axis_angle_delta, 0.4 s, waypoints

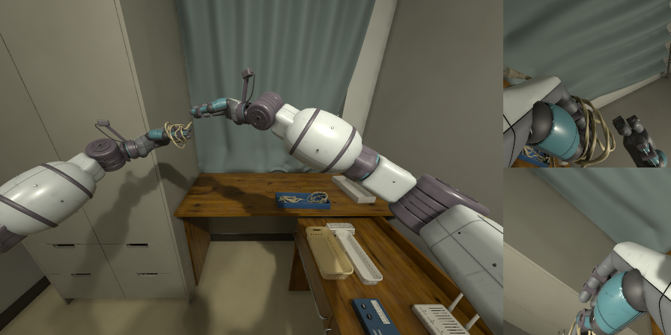R 779 186 725, -2 99 -13, 100 2 -1, 11, tips 21 42 153, 30 74 155, 6 74 154. L 788 242 649, -9 -99 14, -100 9 0, 0, tips 21 -53 153, 30 -65 156, 7 -57 152. Base. Head 0 23. Camera 178 0 771, 92 0 -39, 0 -100 0

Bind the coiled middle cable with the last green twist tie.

right position: 3.7 -2.2 -14.0; rotation: -0.34 0.23 0.91 24.2; thumb: 0.0 0.0 0.0; index: 0.0 0.0 0.0; middle: 0.0 -0.1 0.0
left position: 0.0 0.0 -0.1; rotation: 0.40 0.66 -0.63 0.1; gripper: 0.0; thumb: 0.4 -2.8 -1.3; index: -0.2 2.5 -1.1; middle: 0.0 0.5 -0.3
base: 0.0 0.0 0.0
head: 0.1 -0.2
